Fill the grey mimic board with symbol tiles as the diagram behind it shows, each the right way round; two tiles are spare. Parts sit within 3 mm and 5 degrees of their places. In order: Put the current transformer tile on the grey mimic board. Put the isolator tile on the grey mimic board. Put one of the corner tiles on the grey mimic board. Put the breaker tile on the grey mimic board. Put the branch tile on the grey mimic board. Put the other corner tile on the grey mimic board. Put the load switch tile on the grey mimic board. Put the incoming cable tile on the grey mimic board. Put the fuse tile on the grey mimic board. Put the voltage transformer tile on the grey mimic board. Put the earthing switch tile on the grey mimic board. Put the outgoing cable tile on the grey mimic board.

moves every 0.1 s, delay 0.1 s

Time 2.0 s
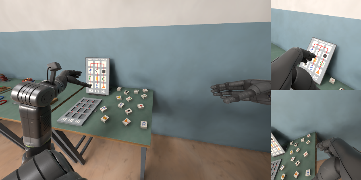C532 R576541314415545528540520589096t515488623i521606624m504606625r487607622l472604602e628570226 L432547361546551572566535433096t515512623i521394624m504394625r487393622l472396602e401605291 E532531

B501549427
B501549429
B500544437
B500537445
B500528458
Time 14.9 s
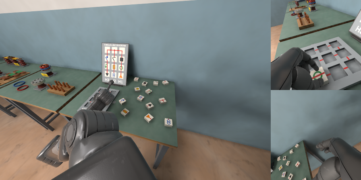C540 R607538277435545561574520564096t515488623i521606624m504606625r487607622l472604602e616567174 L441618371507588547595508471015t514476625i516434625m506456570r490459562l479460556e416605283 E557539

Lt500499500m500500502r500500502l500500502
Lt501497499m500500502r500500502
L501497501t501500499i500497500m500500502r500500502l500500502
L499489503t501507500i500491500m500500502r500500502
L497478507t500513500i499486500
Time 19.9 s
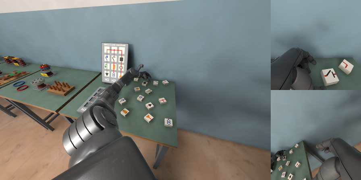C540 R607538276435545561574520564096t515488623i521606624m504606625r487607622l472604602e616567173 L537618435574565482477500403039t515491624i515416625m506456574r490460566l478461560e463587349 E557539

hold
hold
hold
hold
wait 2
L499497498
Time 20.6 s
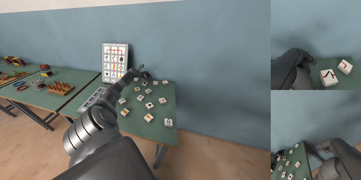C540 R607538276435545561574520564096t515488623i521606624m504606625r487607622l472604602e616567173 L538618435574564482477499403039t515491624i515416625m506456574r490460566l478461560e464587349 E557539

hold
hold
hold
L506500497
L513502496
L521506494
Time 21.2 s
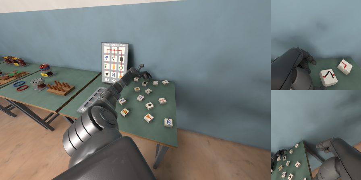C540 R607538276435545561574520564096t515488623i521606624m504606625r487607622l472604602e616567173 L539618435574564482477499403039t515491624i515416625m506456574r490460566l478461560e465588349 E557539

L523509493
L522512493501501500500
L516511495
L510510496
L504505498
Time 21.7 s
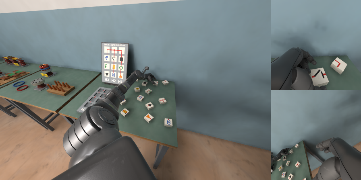C540 R607538276435545561574520564096t515488623i521606624m504606625r487607622l472604602e616567173 L548624433574564482476500403039t515491624i515416625m506456574r490460566l478461560e471590348 E557539

L501501499
hold
hold
hold
L500499498t500493500i500505500
L500500498500499500500t500487500i500511500
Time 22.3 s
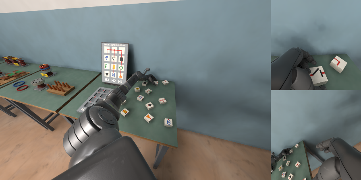C540 R607538276435545561574520564096t515488623i521606624m504606625r487607622l472604602e616567173 L549625433574564482476500403038t515489624i515417625m506456574r490460566l478461560e472591348 E557539

Lt500487500i500512500
Lt500490500i500512500
Lt500499499i500504499
L499497499t501492498i502510498m500500498r500500498l501499498
L500491499t501484496i502516496m500500497r500500497
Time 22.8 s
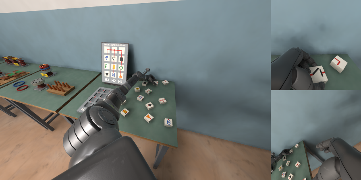C540 R607538276435545561574520564096t515488623i521606624m504606625r487607622l472604602e616567173 L549625433574564482477500403025t515481624i515426625m506456573r490460566l478461559e471591348 E557539

L499483498t501482496i502516496m500500497r500500497l501499497
L497473497500499500500t502481496i502519496m500500497r500500497
L491469495500497500500m500500497r500500497l501500498
L479470492500493500500m500500497r500500497l500500498
L468477488501489500500m500500497r500500497l500500498
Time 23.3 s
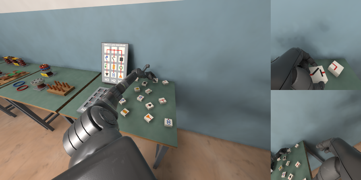C540 R607538276435545561574520564096t515488623i521606624m504606625r487607622l472604602e616567173 L545614431575565486481500402024t515480624i515427625m506456568r490460561l479460555e461588348 E557539

L462487484501487500500e439477492
L462494482500487500500m500500497r500499497l500499498e443471490
L463498480500487500500e452482485
L462499480500485500500m500500497l500499498e462504477
L459500480500484501500e468523468
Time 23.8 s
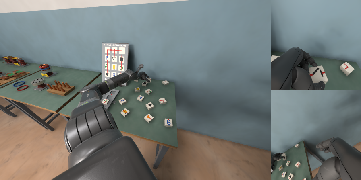C540 R607538276435545561574520564096t515488623i521606624m504606625r487607622l472604602e616567173 L527611424576565505505502400024t515480624i515427625m506456564r490459557l478459553e436580342 E557539

L453499481500482501500m500499498r500499499l500499498e475536461
L446500479500480501500e478539455
L441500478500478501500
L441500477500478502500r499499499
L441501476500478502500
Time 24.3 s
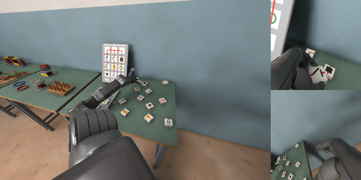C540 R607538277435545561574520564096t515488623i521606624m504606625r487607622l472604602e616567174 L504611416570566527534503406024t515480624i515427625m506455562r490458556l478458551e426594325 E557539

L442501476500478502500e489522456
L441502476499478502500e490518458
L443502477499478501500e493515461
L443503477499478501500e496514462
L444502477499478502500e498512464
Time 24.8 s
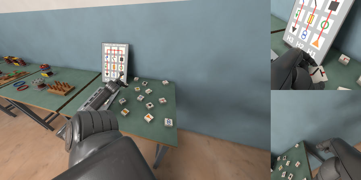C540 R607538277435545561574520564096t515488623i521606624m504606625r487607622l472604602e616567174 L472610404551568553568505427024t515480624i515427625m506455562r490458556l478458551e420605300 E557539

L444502477499478502500e499510467
L444503477498478502500e500508469
L444505477498478501500e501508470
L446508478498479501500e503507473
L452513481499481501500e504508475
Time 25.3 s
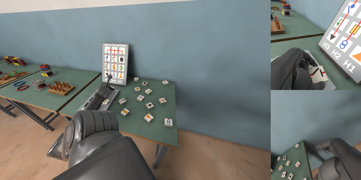C540 R607538277435545561574520564096t515488623i521606624m504606625r487607622l472604602e616567174 L443612394528570566590507456024t515480624i515427625m506455562r490458556l478458551e420609285 E557539

L462516485499485501500e506507480
L475517490499489501500e506506485
L488514495
L497509498
L500504499
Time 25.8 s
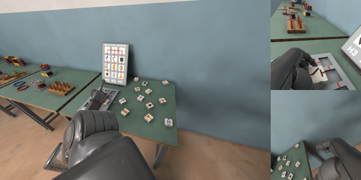C540 R607538277435545561574520564096t515488623i521606624m504606625r487607622l472604602e616567174 L431619390516570569595507470024t515480624i515427625m506455562r490458556l478458551e422612278 E557539

L501501499500499500500
hold
L501499500
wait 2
L501499501
L502499501
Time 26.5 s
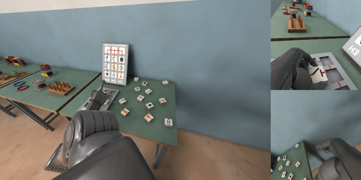C540 R607538277435545561574520564096t515488623i521606624m504606625r487607622l472604602e616567174 L431619390515570569596507471024t515480624i515427625m506455562r490458556l478458551e422612278 E557539

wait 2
L501499500
hold
L501500500
L501503500500500501500
L501506501
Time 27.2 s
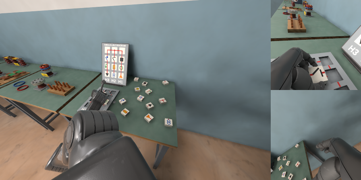C540 R607538277435545561574520564096t515488623i521606624m504606625r487607622l472604602e616567174 L431620390515570569595508471024t515480624i515427625m506455562r490458556l478458551e423612278 E557539

L502506501
L503504502501500500500
L502503501502500498500
L501503500504500495500
L499504499504500493500
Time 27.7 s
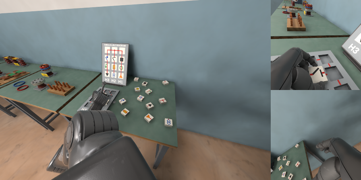C540 R607538277435545561574520564096t515488623i521606624m504606625r487607622l472604602e616567174 L431623391517568571596506472024t515480624i515427625m506455562r490458556l478458551e425614277 E557539

L498504498504500493500
L499502499503500495500
hold
hold
Lt501486498i502514497
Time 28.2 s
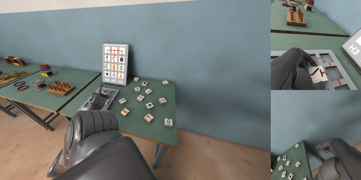C540 R607538277435545561574520564096t515488623i521606624m504606625r487607622l472604602e616567174 L431624390522564574596500472024t515480624i515427625m506455562r490458556l478458551e426615274 E557539

Lt500495499i500505499
L501498500t500501500i500499500
L501496500t500501500i500499500e495497501
L501492500t500502500i500498500
L501488500500501501500t500502500i500498500
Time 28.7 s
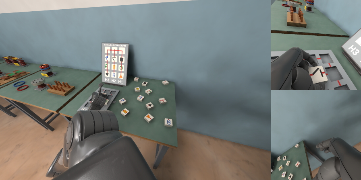C540 R607538277435545561574520564096t515488623i521606624m504606625r487607622l472604602e616567174 L431622390522564574596500472028t515483624i515425625m506455562r490458556l478458551e425614274 E557539

L501482500500502500500t500505500i500494500m500501502r500501501l500501501
L501479500500503500500t500508500i500492500m500501506r501503503
L500480500500505500500t500506500i500493500m500501508r500501506l501502505
L500484500500507500500m500501507r500501505l501501504
L500490501500510500500m500500506l501501506
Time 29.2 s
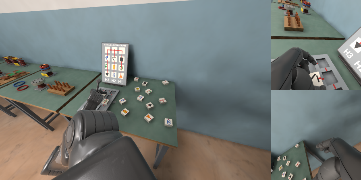C540 R607538277435545561574520564096t515488623i521606624m504606625r487607622l472604602e616567174 L431614390527564572594500465039t515490624i515416625m506457570r490460561l478460555e420610275 E557539

L500496501500511500500r500500502e483482492
L499499501500512500500r500500502l500501504e483481491
L499499500500512500500r500500502l500500502
L499499500500512500500r500500502
L500499500500512500500r500500502
